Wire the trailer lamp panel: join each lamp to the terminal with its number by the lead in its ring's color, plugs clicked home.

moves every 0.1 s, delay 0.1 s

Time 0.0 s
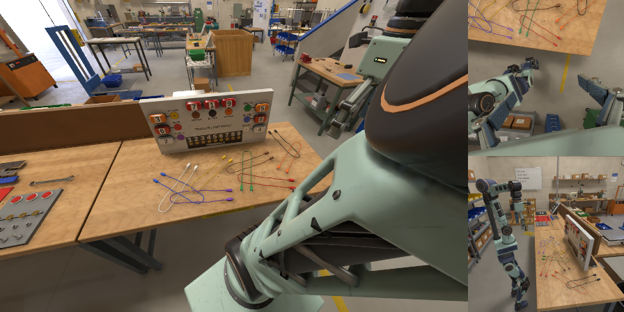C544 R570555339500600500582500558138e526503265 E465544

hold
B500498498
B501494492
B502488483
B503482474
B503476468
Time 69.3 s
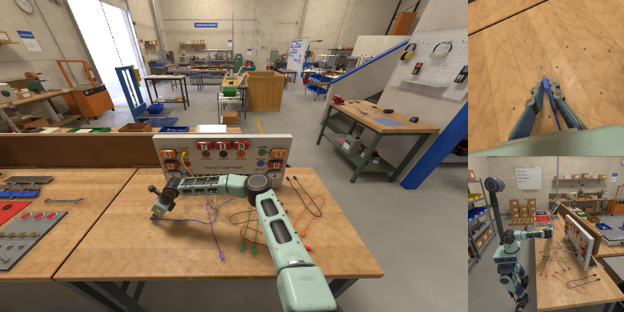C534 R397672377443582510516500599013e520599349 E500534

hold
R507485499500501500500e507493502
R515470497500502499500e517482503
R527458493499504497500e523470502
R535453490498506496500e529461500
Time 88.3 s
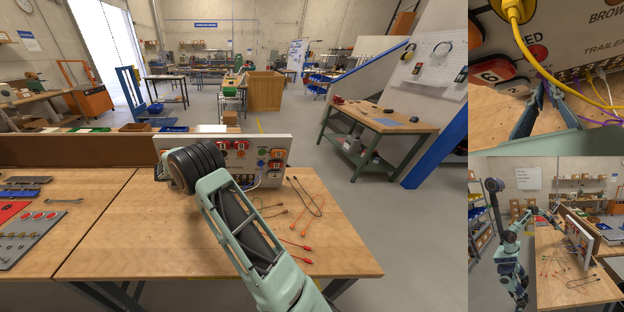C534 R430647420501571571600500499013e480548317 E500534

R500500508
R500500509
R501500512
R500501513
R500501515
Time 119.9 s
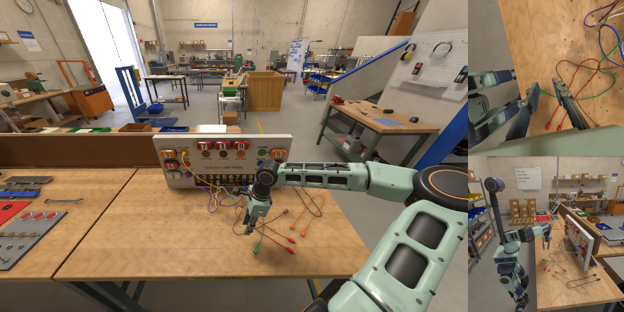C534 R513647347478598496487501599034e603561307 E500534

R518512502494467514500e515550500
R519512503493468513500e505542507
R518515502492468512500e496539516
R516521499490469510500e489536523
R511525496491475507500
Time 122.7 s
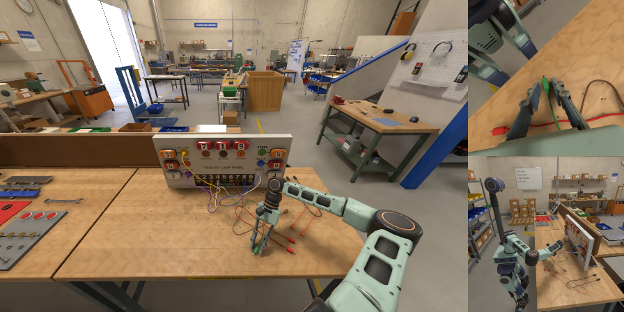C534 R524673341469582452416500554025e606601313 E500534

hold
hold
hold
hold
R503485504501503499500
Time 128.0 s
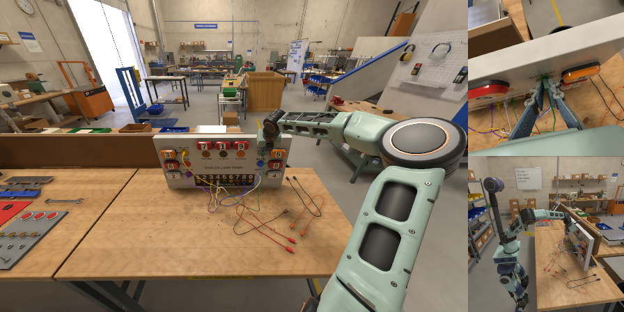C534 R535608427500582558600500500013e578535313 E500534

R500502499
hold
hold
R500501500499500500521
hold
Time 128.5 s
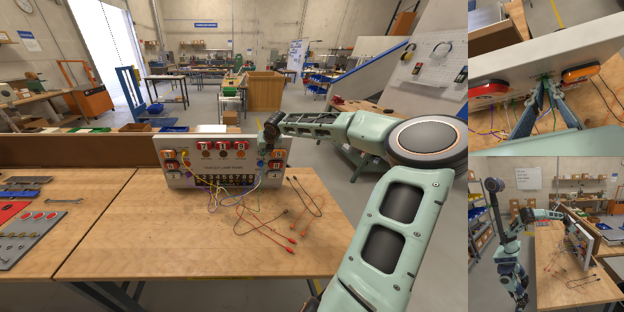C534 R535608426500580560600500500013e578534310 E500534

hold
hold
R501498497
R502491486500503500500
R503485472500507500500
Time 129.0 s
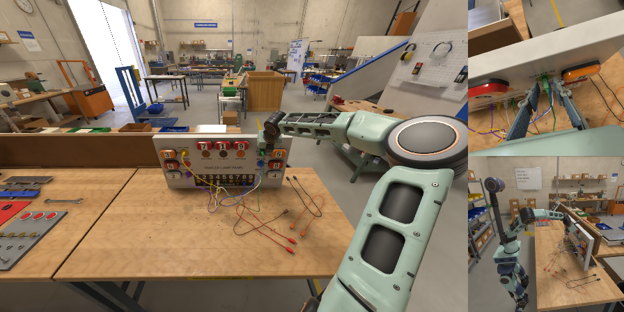C534 R535608425500581559600500500034e578534309 E500534

R505486456499516500500e483468467
R508494445498526500500e471463465
R510502442498533500500e462466469
R511508442498536500500e460473476
R512513444497537501500e465482485
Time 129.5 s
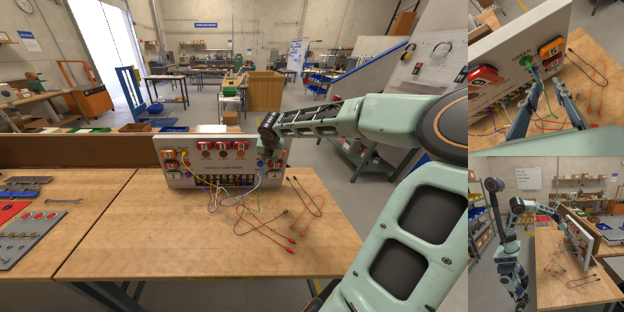C534 R539604402520582554594500465034e566517293 E500534

R512516447497537502500e473489494
R512520452497537502500e484497506
R512525457497537501500e493504516
R511531463498536502500e501510526
R510537467499536502500e506515532
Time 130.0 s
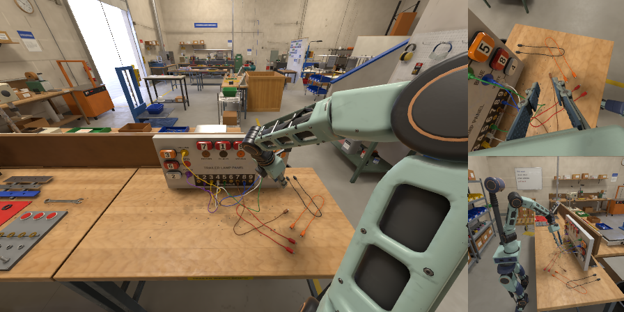C534 R546614374547584527549500413034e554512291 E500534

R510542472499536502500e509521537
R510547476499537502500e511526539
R510548481500536502500e513528537
R511550482500535502500e515529534
R512554482501532502500e516530531
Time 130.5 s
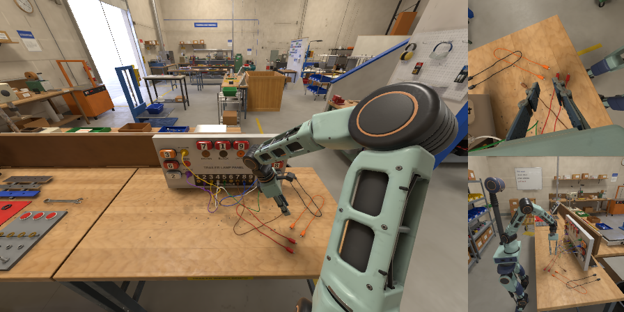C534 R551637360549587491483500401034e558523309 E500534

R511553485501525502500e516528525
R509544488501516501500e513524518
R507530493501507501500
R503515496
hold
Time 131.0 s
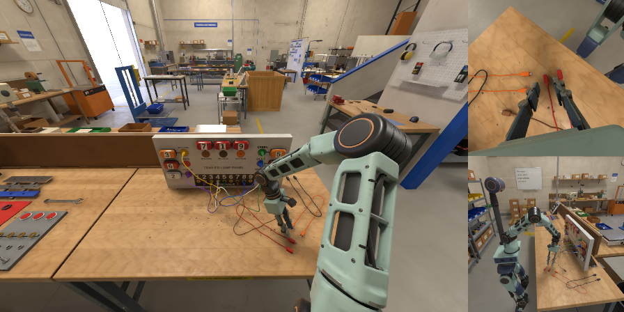C534 R557662352540588473445499416034e565537322 E500534

hold
R500499501
hold
hold
hold
R503507499
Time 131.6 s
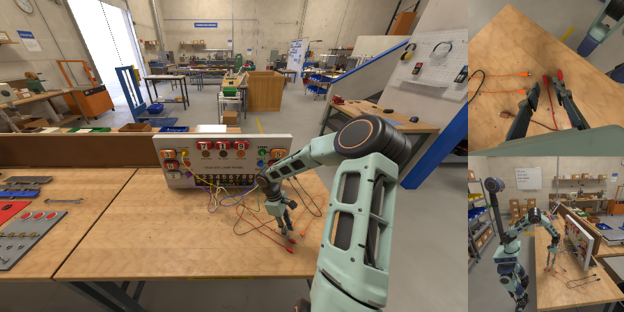C534 R557663352540588474446499416034e566538322 E500534

R505515499501500500500
R507519498
R508519496
R507516496
R505512497e498503504
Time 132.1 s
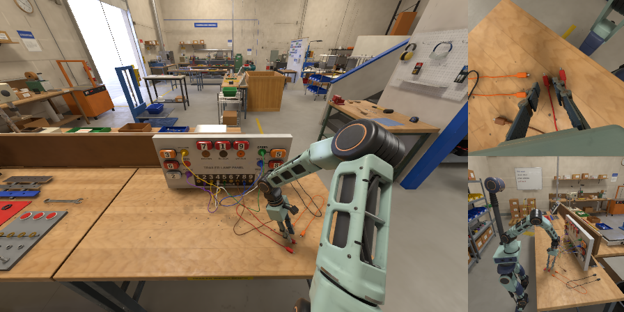C534 R560671351540588474446500416034e567541325 E500534

R503506499e496500502
hold
hold
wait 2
R500500500500500500466
hold
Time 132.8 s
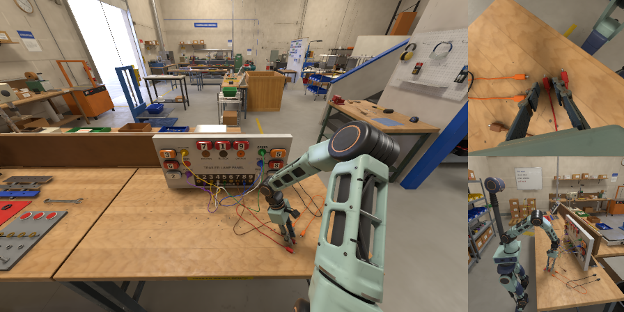C534 R561674351539588475446500416034e566542326 E500534

hold
hold
hold
hold
hold
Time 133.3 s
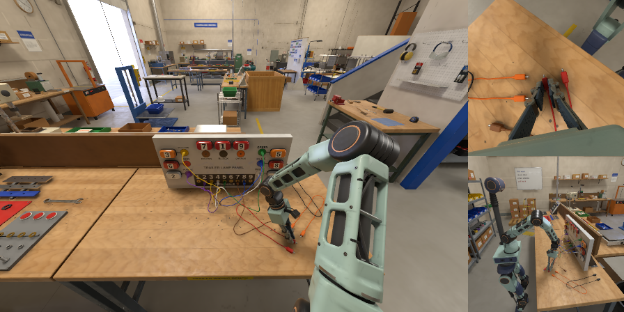C534 R561674351539588475446500416013e566542326 E500534

hold
R495486502500498500500
R489471504500495500500
R479459504500487500500e487473482
R472454505499478500500e483469478
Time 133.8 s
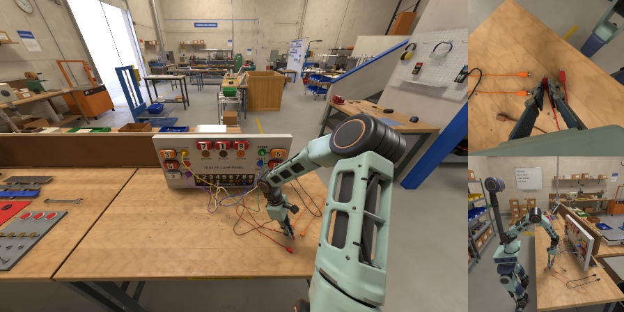C534 R558666352541588478451501413013e564538323 E500534

R467454504499471500500e479468475
R465458503499468500500e479470472
R465459505499466500500e480471469
R465461506499467500500e483475469
R464465510499466500500e486479470
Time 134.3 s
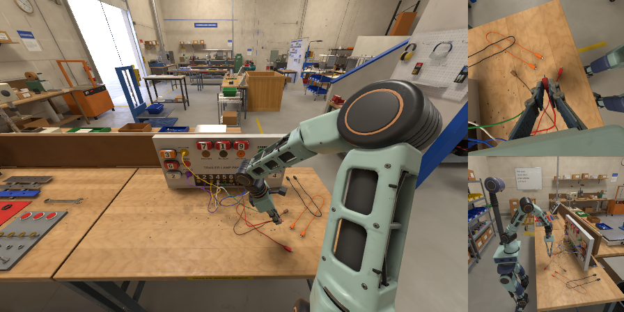C534 R540641354547588504507500400013e553521308 E500534

R464470514500466500500e489484474
R465475520500466500500
R464479524500466500500
R464485529500466500500e502499496
R464489533500466501500e509504506
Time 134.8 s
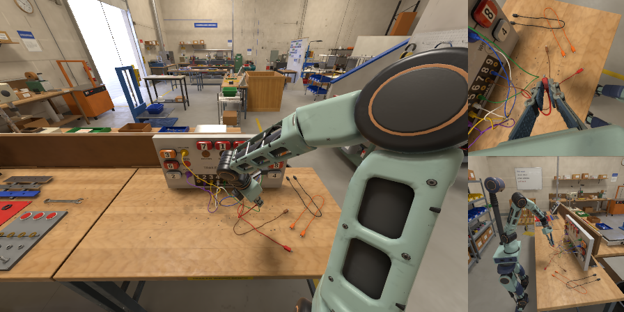C534 R520627364536588532566500425013e548512296 E500534

R464493537500466501500e512508513
R464496540500465500500e514513520
R464498542500466500500e516519526
R466500546500468501500e517524531
R474504551501476501500e513529536
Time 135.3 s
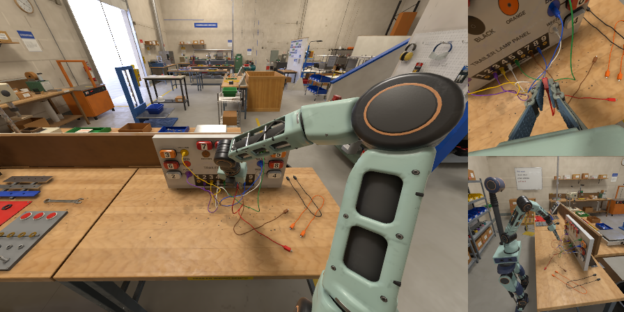C534 R500623385510588546598499479013e554519305 E500534

R483510556501483500500e508533540
R491517556501491500500e501535539
R497524553e496535536
R500537543501499500500
R501548530
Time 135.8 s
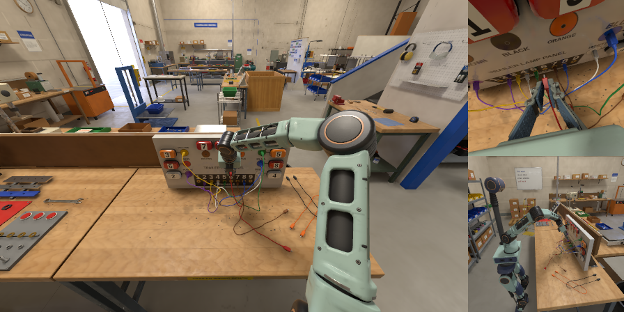C534 R493631413500588547600500501013e556537326 E500534

R502555516e494530523
R501554505e496527518
R501545500
R501532499
R501516499
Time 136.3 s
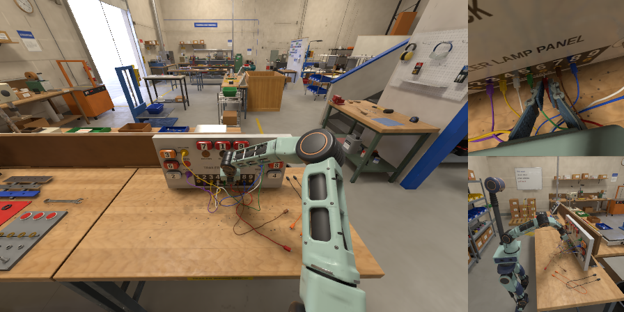C534 R493658420500588548600500501013e553552337 E500534

hold
hold
hold
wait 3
R499501503
R499501506501500500500
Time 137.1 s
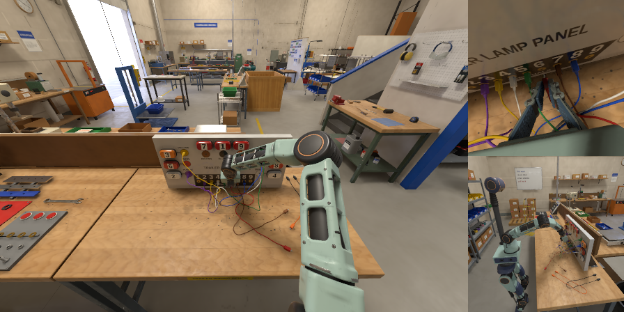C534 R493660420500588548600500501013e552554339 E500534

R499501506
R499500506
R500500507
R500500508
R500499508
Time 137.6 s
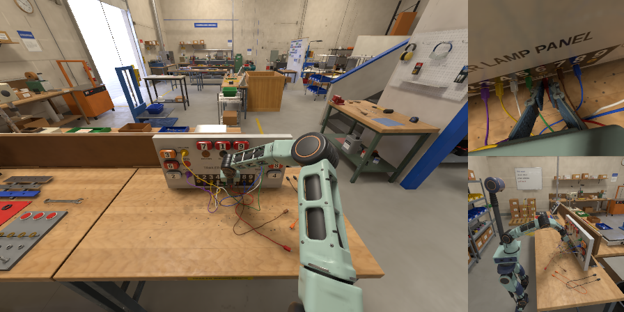C534 R493660423500588548600500501013e551556340 E500534

R500500509
R500500512
R501501511
R501501512
R501501513
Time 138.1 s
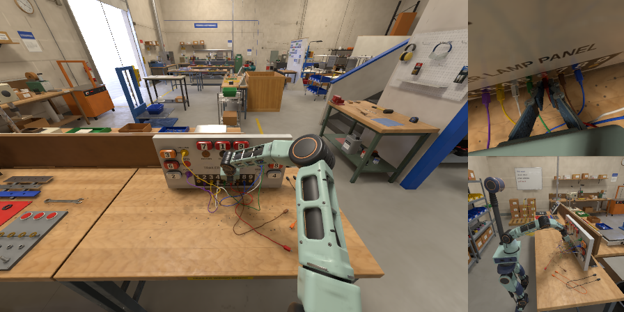C534 R492660427500588547600500501013e550558342 E500534

R501501514
hold
hold
R501501509
R501502505e504500499
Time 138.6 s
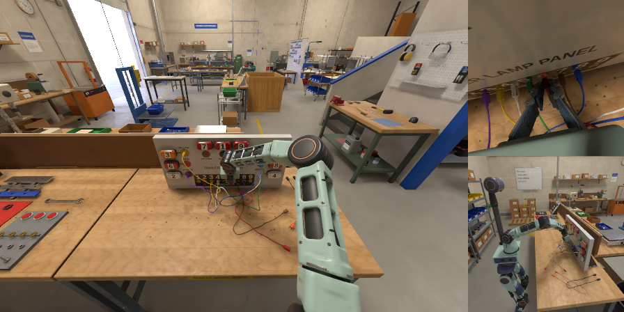C534 R492660427500589546600500501013e550558342 E500534

R501501502
R501501500
R501501500
R501501500
hold
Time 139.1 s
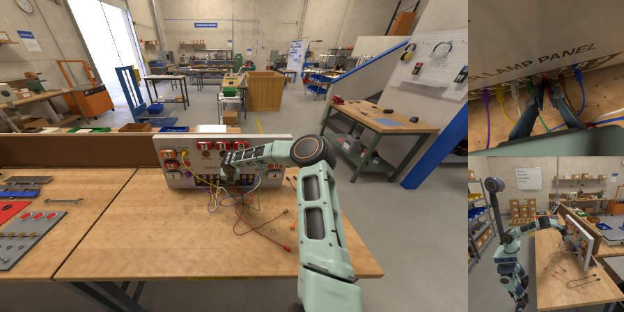C534 R493660426499587549600500501013e551558341 E500534

hold
R501501500500500500521
hold
hold
hold
hold
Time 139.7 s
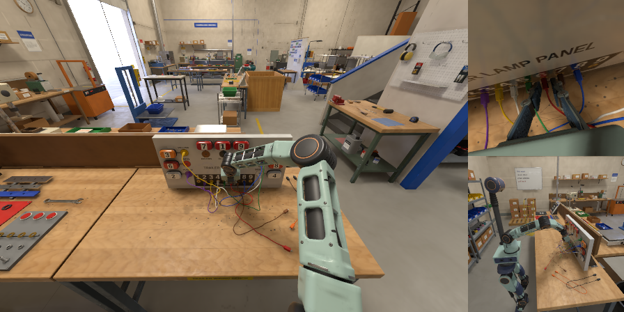C534 R493661426500587548600500501032e551558341 E500534

hold
R499492496
R499478490
R500462484
R500450480e510467478
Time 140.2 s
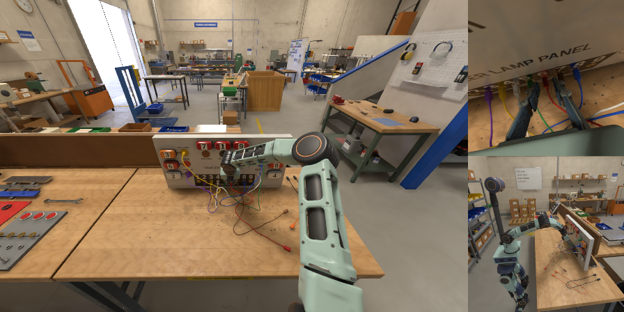C534 R493656424499587549600500501034e552554338 E500534

R500448474e511465474
R501451464e510462468
R501465454e508463465
R500481445e505466464
R500492440499501500500e501468464
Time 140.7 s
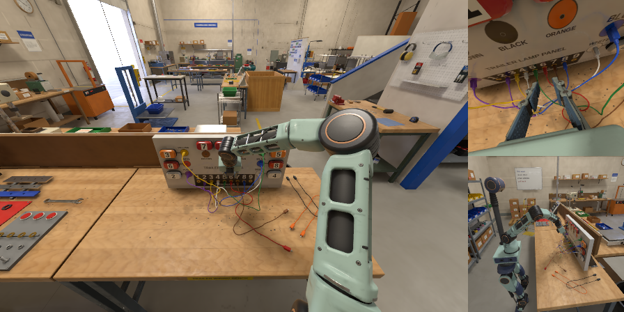C534 R493631406499587549600500502034e557534323 E500534

R502497438499504500500e497469463
R508498440500510500500e489469461
R516499443502520500500e480470460
R523498448503529500500e473474464
R527497457503534499500e473482475
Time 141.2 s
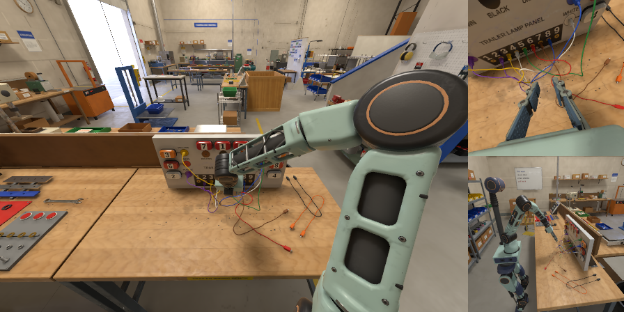C534 R497629374507586551599500486034e552516301 E500534

R528497465503536498500e477491488
R529499467503537497500e482498499
R529503471503536496500e487504513
R529508475503537496500e491510525
R528514481502537496500e494516535
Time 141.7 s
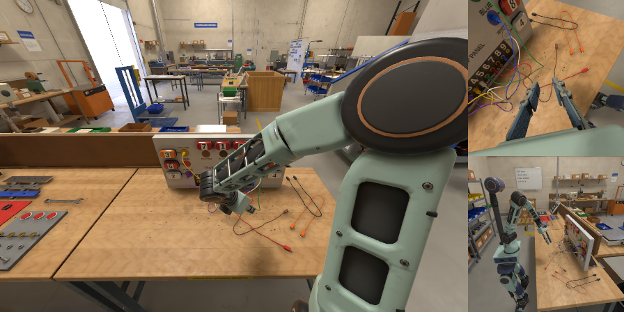C534 R512628354541582541570501429034e541511295 E500534

R528518486501536495500e496521540
R528523490501536495500e498527543
R528529495501536495500e501531544
R528533499500536495500e504536544
R528535502500535495500e505537540
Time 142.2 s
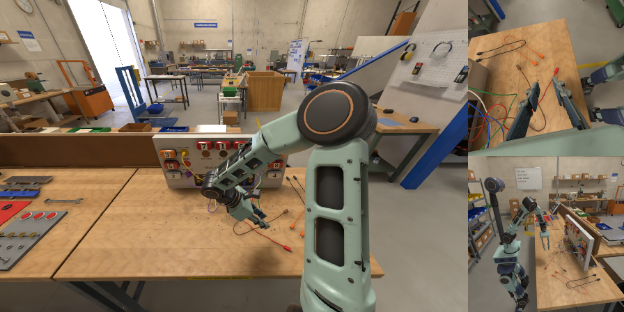C534 R528639347564577505508500400034e539524316 E500534

R528539502499534495500e492530530
R529542500499530496500e480524522
R524538499500522497500e482520517
R519531497501512499500e488515512
R511520496501504500500e493507505
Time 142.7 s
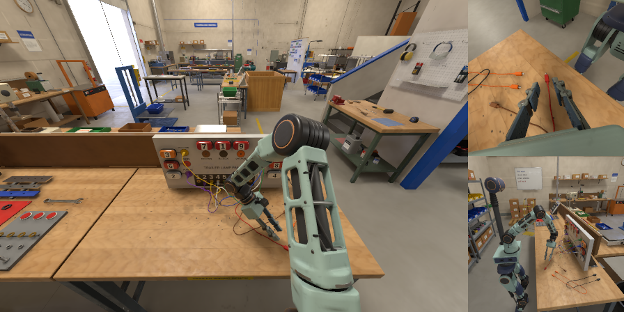C534 R543661347561570464451499413034e534541333 E500534

R504508497
R501501500
hold
hold
hold
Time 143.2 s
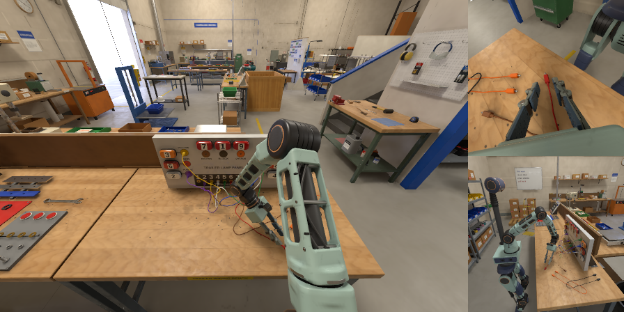C534 R546666346560571463447500415034e532543334 E500534

R503506497
R508512494e496503502
R511515492500499500500e494504503
R511515493e494504503
R510513494e496504503
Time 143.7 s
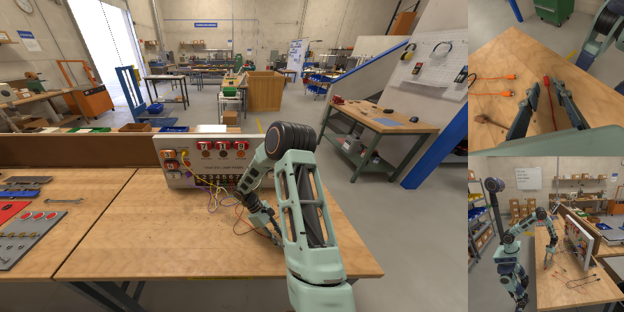C534 R549671344560571463448500414034e531544335 E500534

R507510495e497503502
R504505497
hold
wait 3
R500500500500500500466
hold
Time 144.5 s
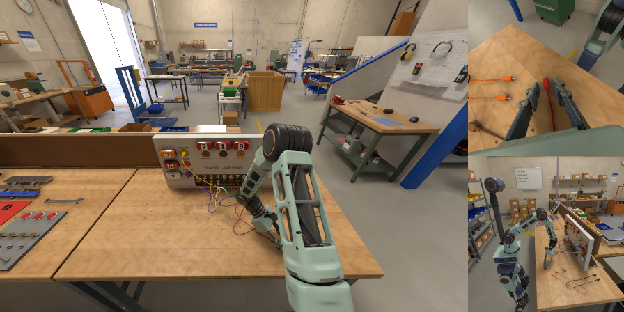C534 R552675342560571463448500414034e530546336 E500534

hold
hold
hold
hold
hold
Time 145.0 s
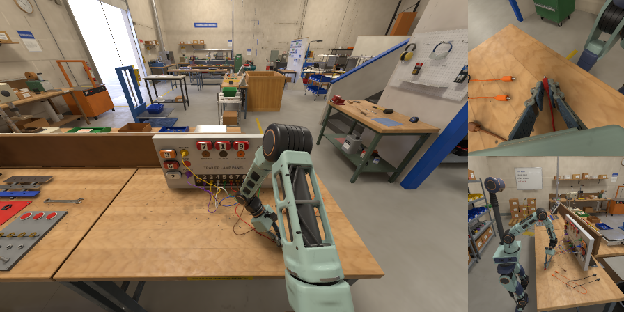C534 R552675342560571463448500414013e529546336 E500534

hold
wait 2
R494486503500498500500e488488491
R486471506500495500500e474476481
R472461508500486500500e467469472
R462459509500478500500
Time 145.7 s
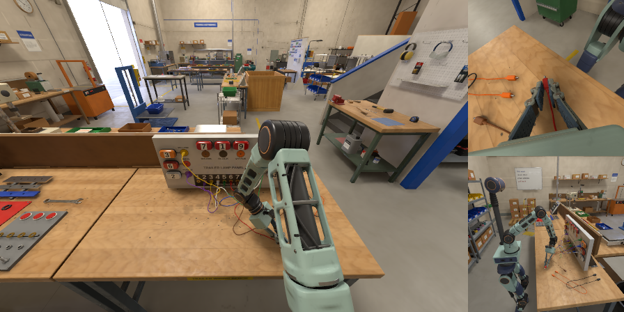C534 R549669343561571466451500413013e524540332 E500534

R455462509500472499500
R451465510500468499500
R450468510499467499500
R449469511499468500500
R447472514500469500500e491485475
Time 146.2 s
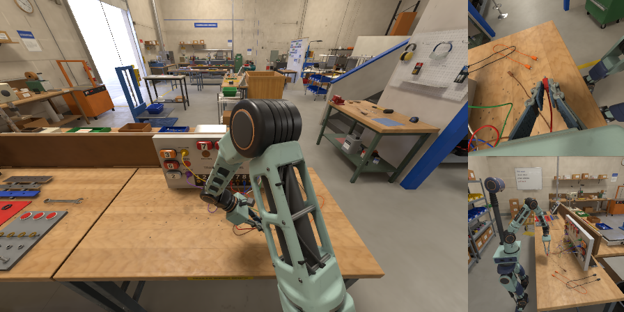C534 R525648348571571503503501400013e510525313 E500534

R445476517500471500500
R444481520500474500500
R444484521500476500500
R445486521500477500500
R444487521500477500500
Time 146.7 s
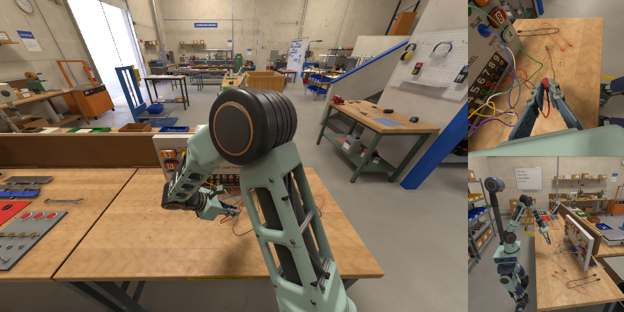C534 R495635357560571538553500415013e505520304 E500534

R443487521500477500500
R444486522500477500500e494503501
R445484524501477501500e497502502
R448481527501478501500
R454475531500479500500
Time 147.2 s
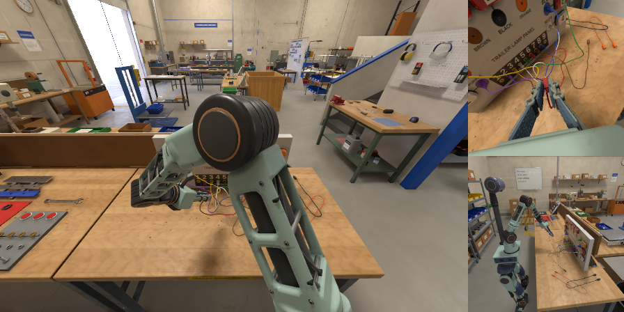C534 R464627369539571559584500445013e500522303 E500534

R461471536500481500500
R468472543501482501500
R472480547501483501500
R473500549501484500500
R474520548501485500500
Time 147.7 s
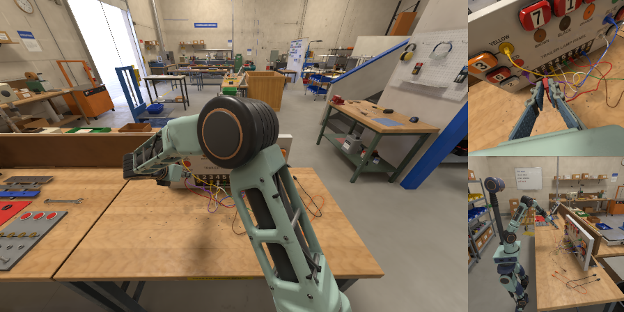C534 R442614390516571569598500478013e501524307 E500534

R478529548501486501500
R483529547501488501500e496530530
R490520539500493501500e498526525
R496511530500497501500e499519517
R499503515
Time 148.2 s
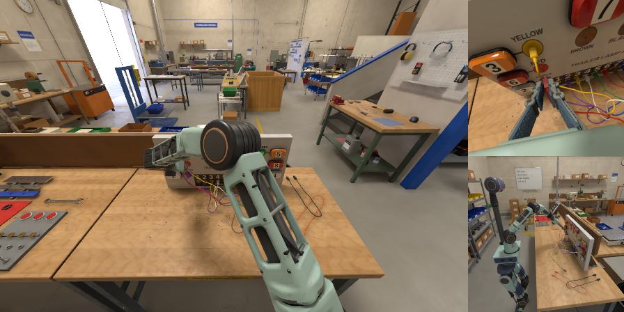C534 R431625414501570571600500499013e497538321 E500534

R501501504
hold
hold
R500501501
hold
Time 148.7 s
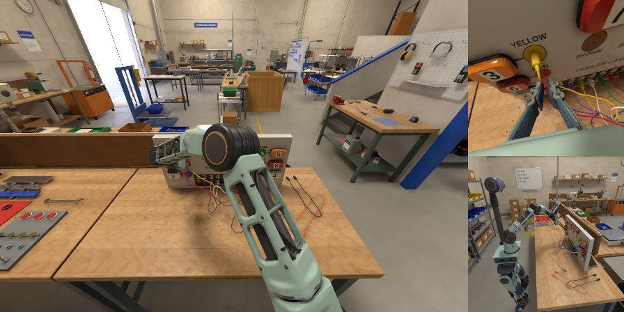C534 R431626418499570571600500500013e497540323 E500534

hold
hold
R505497488
R510494475
R513490466
R514490463
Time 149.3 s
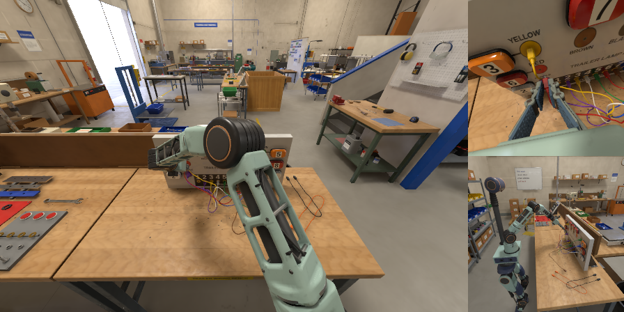C534 R433624411499570572600501501013e499536320 E500534

R512494461
R508498459
R497507463e498492489
R486515473
R478519497
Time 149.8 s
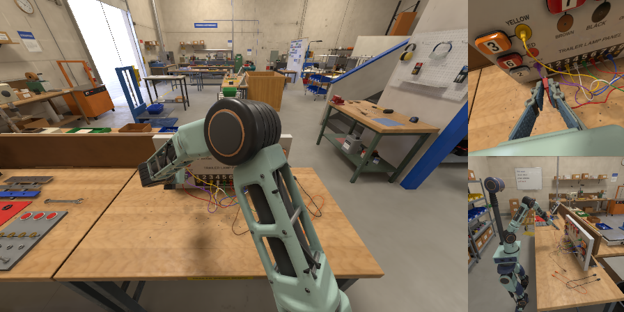C534 R435625389499570572600500501013e501526309 E500534

R476516519
R485509534
R495501540
R503496542
R505494542
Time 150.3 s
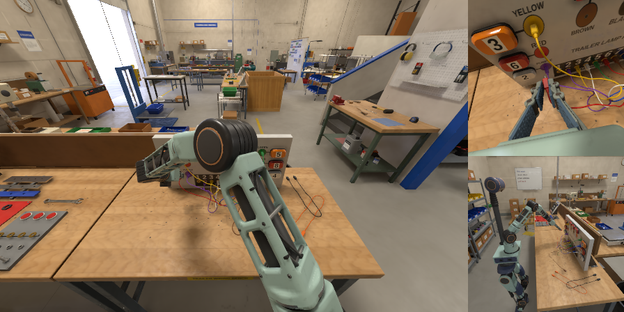C534 R428629404500570571600500500013e495535317 E500534

R505494535501499500500
R504495526
R503497514
hold
hold
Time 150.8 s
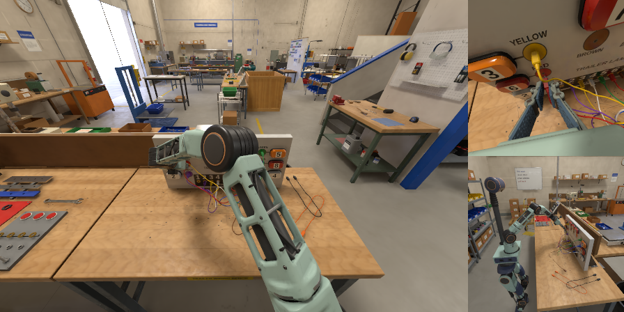C534 R431627418499570571600500501013e497541323 E500534

hold
hold
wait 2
R499501503499499500500
R498502506499498500500
R499502508
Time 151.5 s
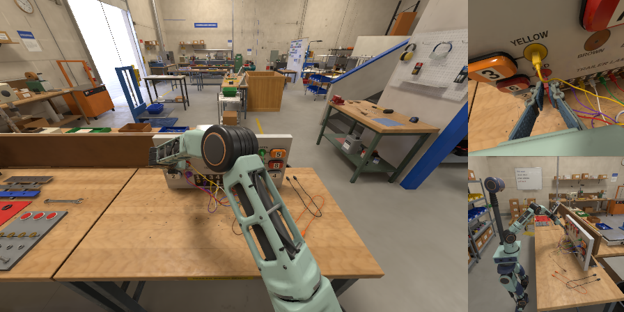C534 R430627419499571571600500502013e497541323 E500534

R500501508
R500500508
R500500509
R500500512
R500500515
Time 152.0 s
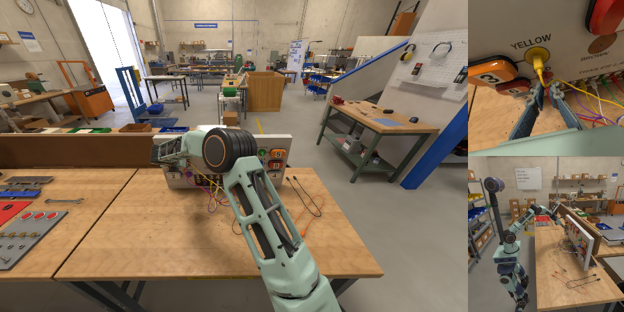C534 R430627422499571570600500502013e496543326 E500534

R500501515e503508507
R500501517
R500501517
hold
hold
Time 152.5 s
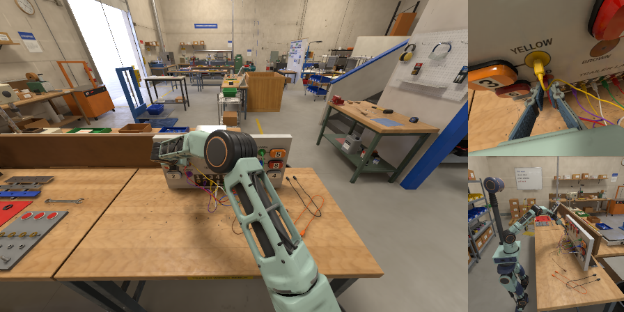C534 R430627424499572569600499502013e497546328 E500534

R500501510
R500501506
R500501503
R500501501
R500501501
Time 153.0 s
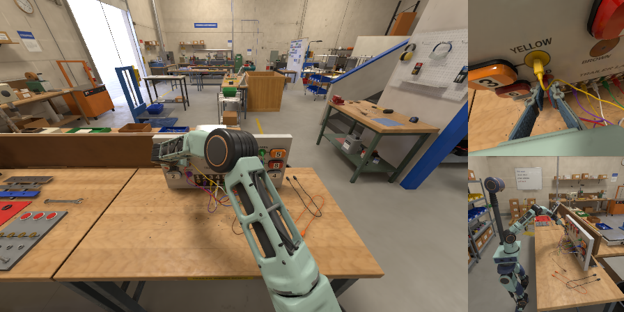C534 R430627423498571570600500503013e497544327 E500534

R500501501501500500500
hold
hold
R500501501500500500521
hold
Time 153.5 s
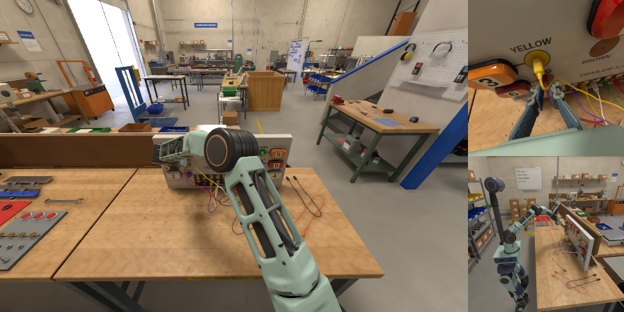C534 R430627423498571571600500503013e497544326 E500534

hold
R500500500
hold
hold
R500495493
